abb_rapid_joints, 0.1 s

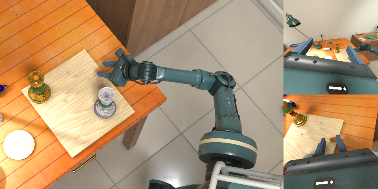R joints -2 59 11 113 -138 65 28, 499 -476 75, 73 -16 -66, -21 -98 0, 34. L joints 82 36 -24 120 -109 71 11, 435 83 494, 67 -74 -7, -73 -62 -29, 110. Torso joints 253. Base. Camera 410 213 1687, -4 -36 -93, -97 -19 12
T_ROB_R: MoveAbsJ [-1.7,59.4,11.4,112.6,-137.7,65.4,28.0], vmax, fine, tool0;
T_ROB_R: g_MoveTo 34.5;
T_ROB_L: MoveAbsJ [81.5,36.2,-23.9,120.5,-108.8,71.3,11.3], vmax, fine, tool0;
T_ROB_L: g_MoveTo 110.0;
Set_torso [252.8];
Set_base [0.0,0.0,0.0];

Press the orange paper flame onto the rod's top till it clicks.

T_ROB_R: MoveAbsJ [-0.5,58.9,9.8,111.2,-138.3,64.5,27.7], vmax, fine, tool0;
T_ROB_L: MoveAbsJ [81.5,36.1,-23.9,120.4,-108.8,71.3,11.3], vmax, fine, tool0;
Set_base [-0.1,0.1,0.0];
